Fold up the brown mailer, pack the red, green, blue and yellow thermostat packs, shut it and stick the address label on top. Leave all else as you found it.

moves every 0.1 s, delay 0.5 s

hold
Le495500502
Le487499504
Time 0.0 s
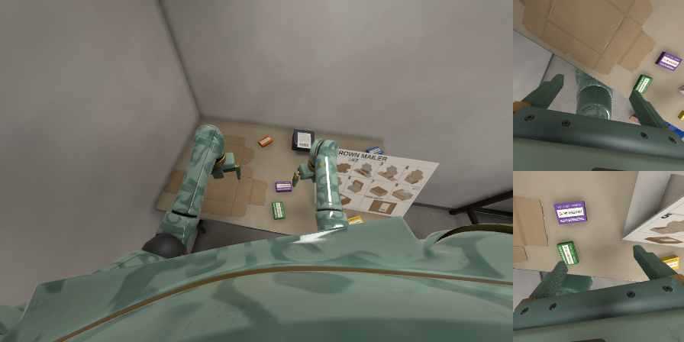C559 R555664336500600500598500519110e551611264 L468643326500600500598500519110e451605258

Le483499505
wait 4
Re507501499
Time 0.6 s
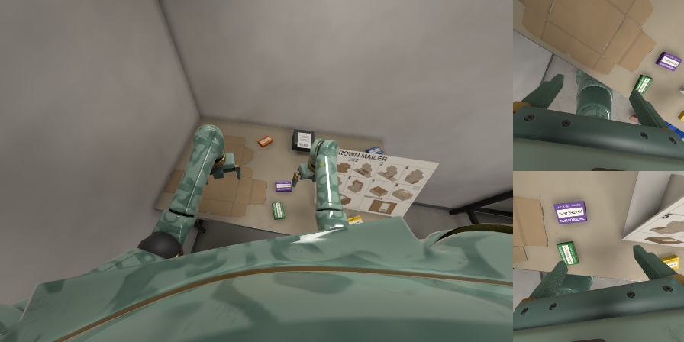C559 R555664337500600500598500519110e551611264 L468643326500600500598500519110e447604260

R500499500e516502499
Re519502499
hold
hold
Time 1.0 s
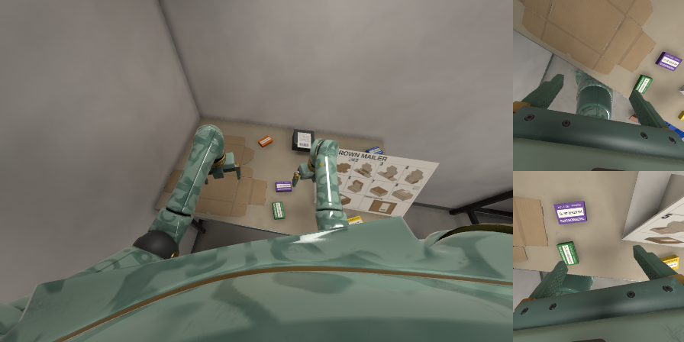C559 R555664337500600500598500519110e551611264 L468643326500600500598500519110e446604260

hold
hold
B497505496
B491513489
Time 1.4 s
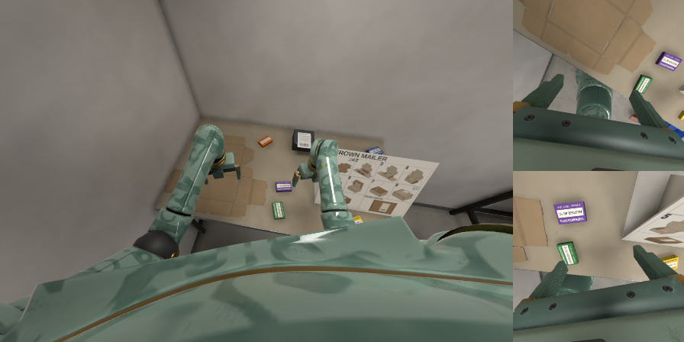C559 R555664337500600500598499519110e557611264 L468643326500600500598500519110e446604260

B484522482
B480527478
B480529477
B483525480
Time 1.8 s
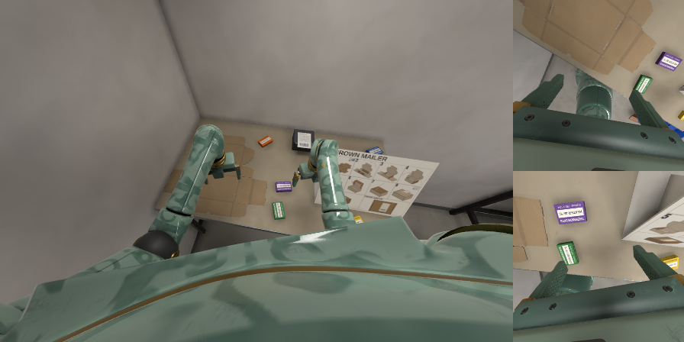C559 R555664336500600500598500519110e556611263 L468643326500600500598500519110e446604259

B488517486
hold
R502501501
hold
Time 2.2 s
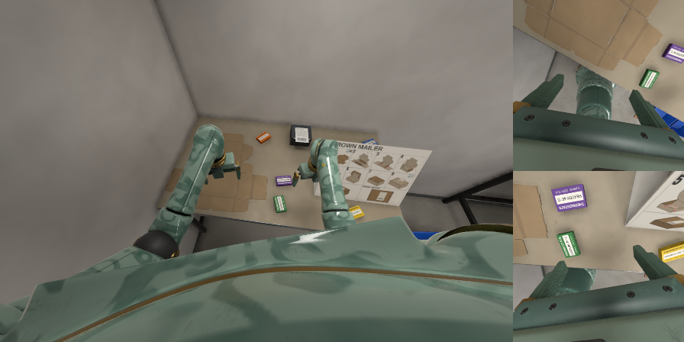C559 R555664337500600501598500519110e557611265 L468643326500600500598500519110e446604261

hold
hold
hold
hold
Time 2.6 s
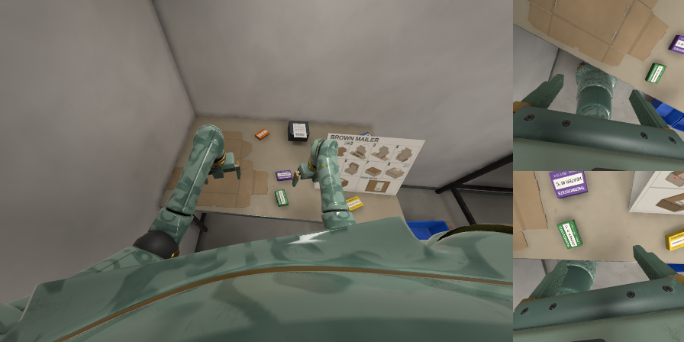C559 R555664337500600501598500519110e557611264 L468643326500600500598500519110e446604260

hold
hold
hold
hold
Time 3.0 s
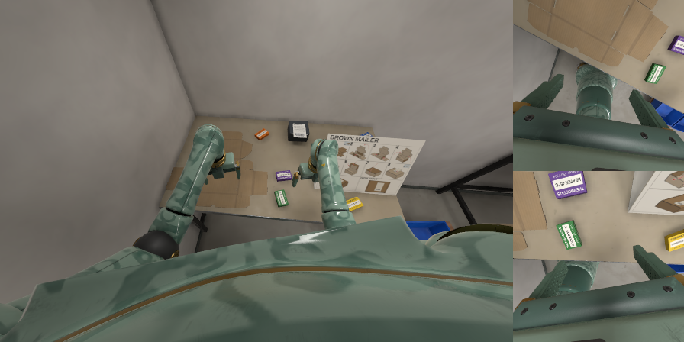C559 R555664337500600500598500519110e557611264 L468643326500600500598500519110e446604260

R501499501500499499500
R504498503501496498500
R509496507503492496500
R513493511504488493500
